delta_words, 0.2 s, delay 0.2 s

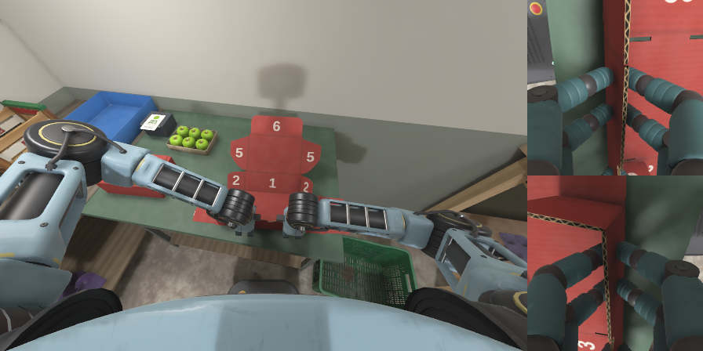R 91 580 202, 2 98 19, -9 19 -98, 0, tips 19 -7 130, 19 7 130, -19 7 130, -19 -6 130. L -55 581 214, 2 98 20, 9 -20 98, 3, tips 19 11 129, 19 -9 128, -19 -9 128, -19 10 128. Base. Head 0 55. Camera 639, 0 82 57, 100 0 0

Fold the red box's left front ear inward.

R down 6 away 1 tipaway 0t500513494i500478488m500479489r500520488 L left 25 down 5 away 9 tipaway 1 open 26t500512502i500485503m500486503r500512503 B500500500
